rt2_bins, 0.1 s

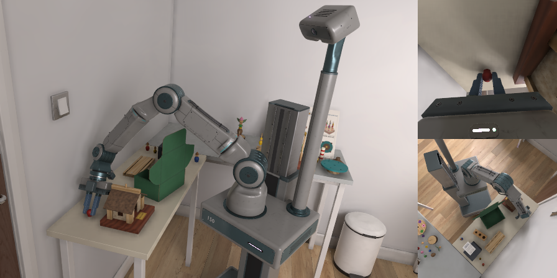R 455 -429 20, 45 24 -86, -46 89 1, 21. Base. Camera 953 546 758, -71 -60 -37, -67 74 9

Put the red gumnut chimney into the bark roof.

0 128 128 133 128 128 128 255 128 128 128
